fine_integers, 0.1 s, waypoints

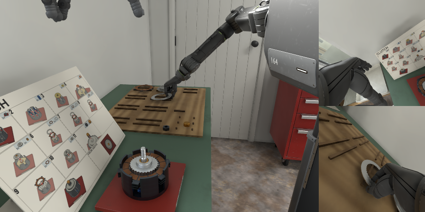R 379 -520 21, 3 0 -100, 97 -26 3, 0, tips 13 33 103, 14 45 104, 6 37 56, -8 34 50, -18 33 46. L 538 222 420, 0 0 -100, -100 0 0, 81, tips 13 10 103, 18 -89 104, 3 -90 105, -11 -90 102, -24 -88 86. Base. Camera 477 526 410, -4 -92 -38, -100 5 -3
37908,-51975,2069,24746,18970,349,0,1312,3282,10332,1398,4492,10372,575,3696,5586,-794,3363,5047,-1766,3315,4568,53834,22204,42008,22217,-22203,-32,8060,1265,1036,10330,1774,-8904,10425,338,-8954,10525,-1055,-9010,10210,-2367,-8788,8574,0,0,0

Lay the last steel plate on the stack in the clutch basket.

38109,-52077,3273,24563,19061,342,0,1345,3629,10218,1370,4327,10323,570,3686,5538,-794,3463,4847,-1766,3415,4468,53825,22265,41998,22221,-22203,-8,8060,1265,1036,10330,1774,-8904,10425,338,-8954,10525,-1055,-9011,10210,-2367,-8788,8574,5,-5,2
